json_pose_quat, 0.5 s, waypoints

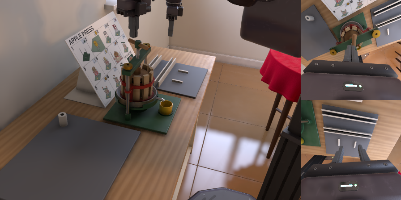R 601 -132 222, 0 0 -100, 66 -75 0, 42. L 486 184 314, 1 0 -100, 0 -100 1, 0. Base. Camera -249 794 663, 60 -58 -55, -67 -74 5
{"right": {"position": [0.601, -0.132, 0.222], "rotation": [0.001, 0.936, 0.352, 0.000], "gripper": 0.042}, "left": {"position": [0.486, 0.184, 0.314], "rotation": [0.003, 1.000, 0.002, 0.004], "gripper": 0.000}, "base": [0.000, 0.000, 0.000]}

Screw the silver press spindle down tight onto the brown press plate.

{"right": {"position": [0.602, -0.133, 0.221], "rotation": [0.001, 0.936, 0.352, -0.001]}, "left": {"position": [0.472, 0.174, 0.312], "rotation": [0.002, 1.000, 0.002, 0.003], "gripper": 0.039}}
